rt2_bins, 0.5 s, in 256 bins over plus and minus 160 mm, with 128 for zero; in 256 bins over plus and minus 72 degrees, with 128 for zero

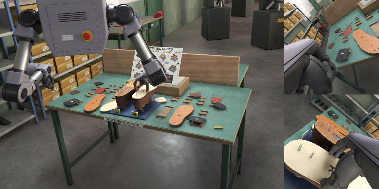R 366 -288 138, -3 1 -100, 49 87 -1, 63, tips 15 8 125, 24 85 126, 5 88 125, -12 43 56, -28 40 51. L 306 289 220, 16 1 -99, -97 18 -16, 0, tips 21 -44 80, 20 -45 124, 5 -43 75, -11 -40 66, -27 -38 60. Base. Camera -1314 -259 837, 92 -2 -40, -5 -100 -7

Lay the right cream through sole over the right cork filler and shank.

0 128 128 128 128 128 128 32 127 113 128 129 138 128 128 138 128 128 126 134 129 127 133 128 128 128 128 128 128 255 128 128 128 128 128 128 128 128 128 128 128 128 128 128 128 128 128 128
